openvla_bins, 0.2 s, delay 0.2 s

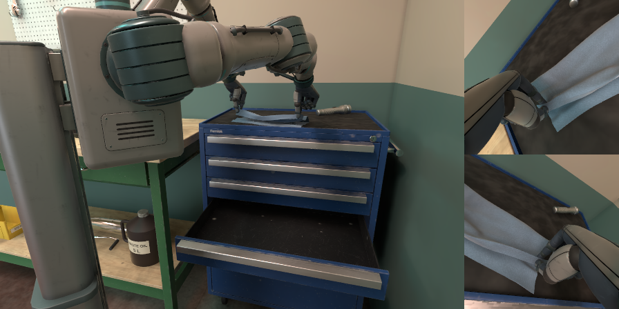R 247 -147 1015, -10 92 37, 57 -25 78, 0, tips 15 46 119, 17 59 122, 7 33 70, -8 29 64, -17 31 57. L 27 -189 1162, -5 98 21, -56 15 -81, 0, tips 14 -45 120, 18 -58 121, 7 -33 70, -8 -29 64, -17 -31 56. Camera 606, -2 -95 -30

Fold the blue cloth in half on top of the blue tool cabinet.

128 128 128 128 128 128 0 128 128 128 128 128 128 128 128 128 128 128 128 128 128 128 128 128 128 130 130 127 0 128 128 128 128 128 128 128 128 128 128 128 128 128 128 128
